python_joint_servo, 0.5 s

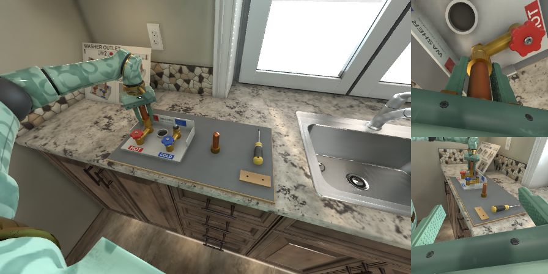R joints 3 40 40 125 -83 100 -90, 340 -294 266, 30 95 -7, 91 -27 31, 110. L joints 100 63 -96 80 -121 105 -141, 514 445 93, 0 0 -100, -81 59 -1, 33. Torso joints 344. Base. Camera 140 31 471, 67 27 -69, 38 -93 0
right.servo_j([0.055, 0.697, 0.695, 2.175, -1.444, 1.753, -1.579])
right.gripper.move(0.110)
left.servo_j([1.742, 1.094, -1.681, 1.404, -2.108, 1.827, -2.468])
left.gripper.move(0.033)
torso.move(0.344)
base.move(0.000, 0.000, 0.000)

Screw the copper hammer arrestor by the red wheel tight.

left.servo_j([1.726, 1.099, -1.655, 1.416, -2.128, 1.833, -2.252])
left.gripper.move(0.044)
